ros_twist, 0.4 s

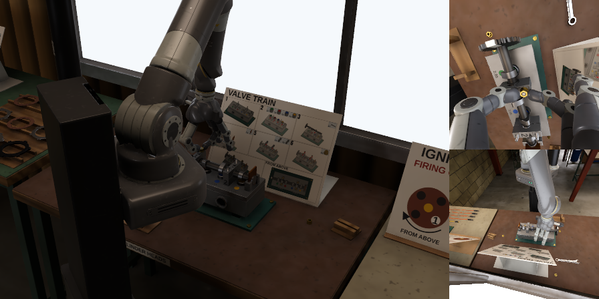R 363 375 158, -10 -2 -99, 97 23 -10, 14, tips 0 -21 158, 30 102 174, 0 16 160, -30 96 176. Base. Camera -316 -1042 1078, 41 76 -51, 88 -47 0

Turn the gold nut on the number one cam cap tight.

twist: {linear: {x: -0.003, y: 0.004, z: -0.001}, angular: {x: -0.01, y: 0.00, z: 2.17}}
gripper: {position: 0.015}
thumb: {thumb_x: 0.000, thumb_y: 0.000, thumb_z: 0.000}
index: {index_x: 0.000, index_y: 0.040, index_z: -0.027}
middle: {middle_x: 0.000, middle_y: 0.003, middle_z: 0.000}
ring: {ring_x: 0.000, ring_y: 0.062, ring_z: -0.037}
cmd_vel: {linear: {x: 0.000, y: 0.000}, angular: {z: 0.000}}
